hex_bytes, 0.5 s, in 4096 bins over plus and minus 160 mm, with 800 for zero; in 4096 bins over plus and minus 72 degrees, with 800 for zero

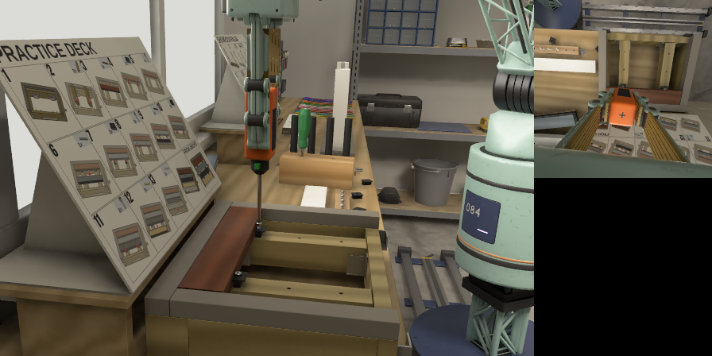R -2 147 772, 1 100 1, -23 1 -97, 41. Base. Camera 388, 1 28 96, 100 -3 0

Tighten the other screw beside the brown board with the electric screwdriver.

800801814800800800D21800800800
